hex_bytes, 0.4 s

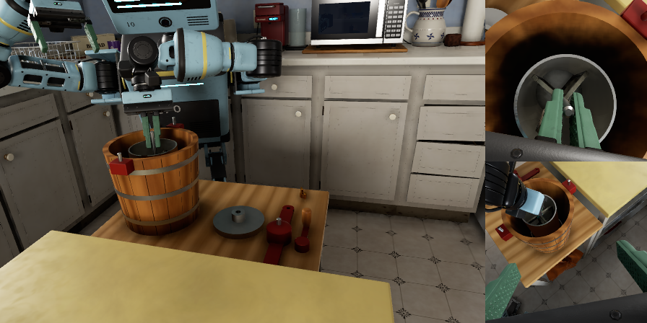R -423 63 892, 38 77 -51, -71 -11 -70, 110. L -224 279 772, 6 92 -38, -98 -1 -19, 9. Base. Camera 477, -2 40 92, 100 5 0

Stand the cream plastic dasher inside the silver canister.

8008008008008008000007F4804809800814802B9F800800800
